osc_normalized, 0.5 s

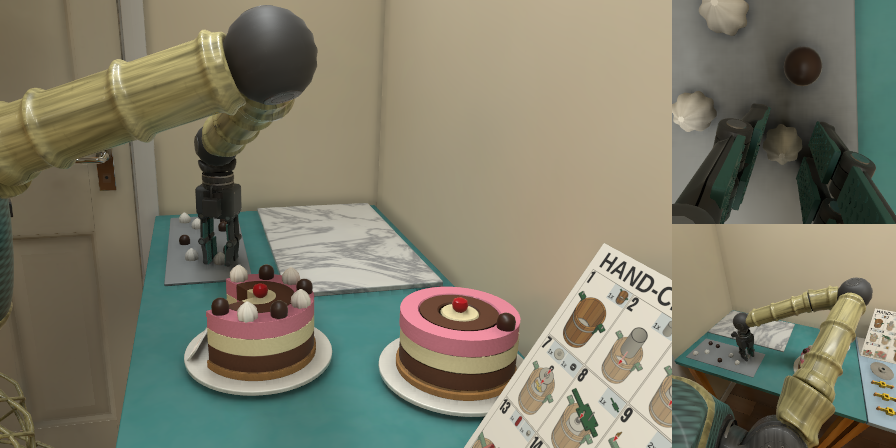R 568 -86 16, -1 0 -100, 71 -71 -1, 34. Camera 105 -1199 481, 53 79 -32, 83 -55 2

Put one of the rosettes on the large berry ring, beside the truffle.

[0.018, -0.087, 0.018, 0.000, 0.000, 0.000, 0.62]
